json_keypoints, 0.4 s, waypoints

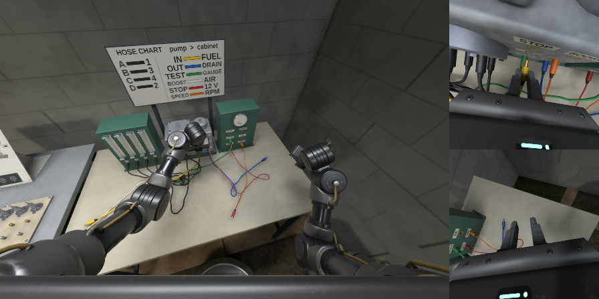R 547 -338 187, 57 -23 -79, -60 -77 -21, 25. L 669 142 107, 36 10 -93, 26 -97 0, 13. Base. Head 0 48. Camera 129 0 718, 67 0 -74, 0 -100 0
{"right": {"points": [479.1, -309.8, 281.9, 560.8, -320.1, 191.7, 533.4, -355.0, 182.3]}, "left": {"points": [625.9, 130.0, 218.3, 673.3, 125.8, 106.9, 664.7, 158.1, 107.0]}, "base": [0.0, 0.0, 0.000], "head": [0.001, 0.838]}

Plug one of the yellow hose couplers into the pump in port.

{"right": {"points": [479.1, -310.0, 281.8, 560.8, -320.3, 191.7, 533.4, -355.1, 182.2]}, "left": {"points": [641.6, 136.4, 218.9, 687.6, 138.6, 107.6, 682.4, 158.2, 107.7]}}
